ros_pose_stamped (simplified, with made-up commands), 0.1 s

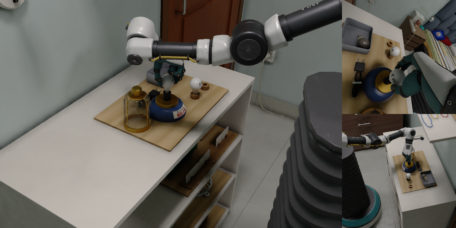R 527 -313 130, 0 0 -100, -74 -67 0, 38, tips 15 19 124, 24 72 125, 6 72 126, -10 43 56, -22 41 51. Base. Camera 326 796 803, 13 -80 -58, -98 -19 3
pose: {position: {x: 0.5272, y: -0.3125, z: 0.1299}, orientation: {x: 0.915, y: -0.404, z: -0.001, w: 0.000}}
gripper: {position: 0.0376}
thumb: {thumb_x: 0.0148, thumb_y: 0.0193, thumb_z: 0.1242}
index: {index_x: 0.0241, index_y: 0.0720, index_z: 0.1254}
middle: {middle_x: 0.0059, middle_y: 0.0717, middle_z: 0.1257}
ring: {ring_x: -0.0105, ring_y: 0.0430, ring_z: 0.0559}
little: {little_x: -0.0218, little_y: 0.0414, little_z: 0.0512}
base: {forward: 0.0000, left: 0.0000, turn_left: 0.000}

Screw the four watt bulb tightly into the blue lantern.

pose: {position: {x: 0.5275, y: -0.3120, z: 0.1305}, orientation: {x: 0.914, y: -0.405, z: -0.001, w: 0.000}}
gripper: {position: 0.0234}
thumb: {thumb_x: 0.0154, thumb_y: 0.0223, thumb_z: 0.1237}
index: {index_x: 0.0241, index_y: 0.0705, index_z: 0.1249}
middle: {middle_x: 0.0059, middle_y: 0.0697, middle_z: 0.1252}
ring: {ring_x: -0.0107, ring_y: 0.0433, ring_z: 0.0554}
little: {little_x: -0.0213, little_y: 0.0414, little_z: 0.0513}
base: {forward: 0.0001, left: 0.0000, turn_left: 0.000}
